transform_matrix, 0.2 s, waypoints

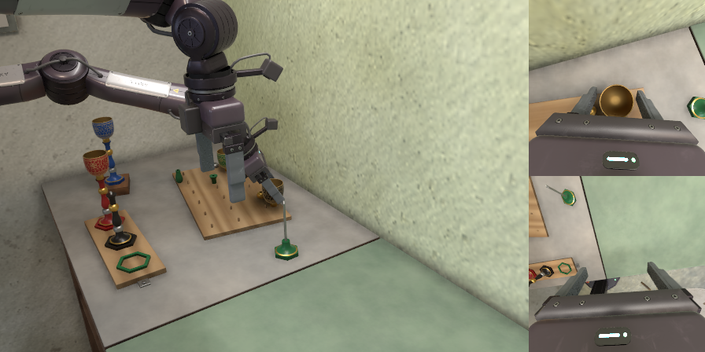R 527 -264 1111, 0 0 -100, 0 -100 0, 110. L 781 91 872, 49 -16 -86, -31 -95 0, 72. Base. Camera 320 -886 1406, 37 83 -42, 90 -43 -6
right matrix: 1.000 0.000 -0.003 0.527 0.000 -1.000 0.000 -0.264 -0.003 0.000 -1.000 1.111; gripper: 0.110
left matrix: 0.816 -0.309 0.489 0.781 -0.265 -0.951 -0.159 0.091 0.515 0.000 -0.857 0.872; gripper: 0.072
base: 0.000 0.000 0.000

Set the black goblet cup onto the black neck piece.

right matrix: 1.000 0.000 -0.003 0.527 0.000 -1.000 -0.001 -0.264 -0.003 0.001 -1.000 1.111
left matrix: 0.816 -0.309 0.489 0.780 -0.264 -0.951 -0.159 0.091 0.515 0.001 -0.857 0.873; gripper: 0.048
